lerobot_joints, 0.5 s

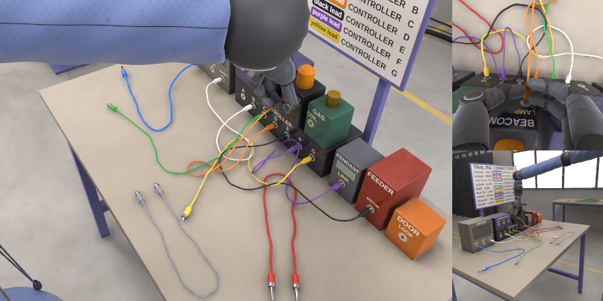R joints 86 49 -103 85 -70 -5 49, 850 -424 146, 9 -2 -100, 22 98 0, 4, tips 0 -15 159, 15 9 160, -15 12 161. Torso joints 855. Base. Camera 93 -925 874, 53 47 -70, 66 -75 0
{"j1.pos": 86.5, "j2.pos": 48.6, "j3.pos": -103.3, "j4.pos": 84.7, "j5.pos": -70.2, "j6.pos": -5.0, "j7.pos": 48.6, "grip.pos": 3, "thumb_x.pos": 0.0, "thumb_y.pos": -15.5, "thumb_z.pos": 159.3, "index_x.pos": 15.2, "index_y.pos": 9.3, "index_z.pos": 160.4, "middle_x.pos": -15.2, "middle_y.pos": 12.5, "middle_z.pos": 161.3, "t1.pos": 854.6, "forward.pos": 0.0, "left.pos": 0.0, "turn_left.pos": 0.0}

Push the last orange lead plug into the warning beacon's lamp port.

{"j1.pos": 86.4, "j2.pos": 47.7, "j3.pos": -103.2, "j4.pos": 82.5, "j5.pos": -70.2, "j6.pos": -4.4, "j7.pos": 47.4, "grip.pos": 0, "thumb_x.pos": 0.0, "thumb_y.pos": -2.2, "thumb_z.pos": 151.1, "index_x.pos": 15.2, "index_y.pos": -0.7, "index_z.pos": 154.3, "middle_x.pos": -15.2, "middle_y.pos": -0.6, "middle_z.pos": 154.5, "t1.pos": 854.6, "forward.pos": 0.0, "left.pos": 0.0, "turn_left.pos": 0.0}
